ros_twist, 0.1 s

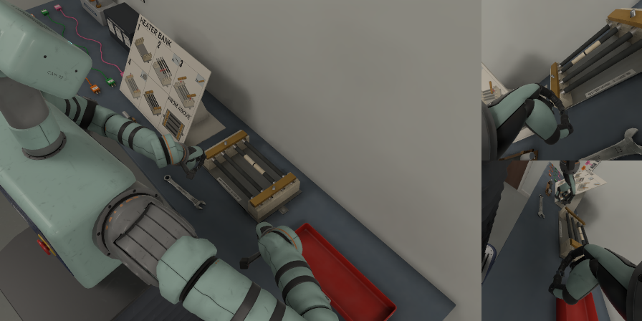R 284 -241 74, 0 1 -100, 63 78 1, 3, tips 17 28 90, 17 48 91, 6 38 53. L 348 73 67, 0 1 -100, -98 -20 -1, 2, tips 15 -28 90, 16 -48 92, 6 -37 53. Base. Camera -108 -540 1011, 46 44 -77, 68 -74 -1

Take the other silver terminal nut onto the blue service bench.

right_twist: {linear: {x: -0.063, y: -0.033, z: -0.148}, angular: {x: -0.05, y: 0.01, z: -0.38}}
right_gripper: {position: 0.000}
right_thumb: {thumb_x: 0.000, thumb_y: 0.000, thumb_z: 0.000}
right_index: {index_x: 0.000, index_y: 0.000, index_z: 0.000}
right_middle: {middle_x: 0.000, middle_y: 0.000, middle_z: 0.000}
left_twist: {linear: {x: -0.019, y: 0.001, z: -0.144}, angular: {x: 0.00, y: 0.01, z: -0.20}}
left_gripper: {position: 0.000}
left_thumb: {thumb_x: 0.000, thumb_y: 0.000, thumb_z: 0.000}
left_index: {index_x: 0.000, index_y: 0.000, index_z: 0.000}
left_middle: {middle_x: 0.000, middle_y: 0.000, middle_z: 0.000}
cmd_vel: {linear: {x: 0.000, y: 0.000}, angular: {z: 0.00}}
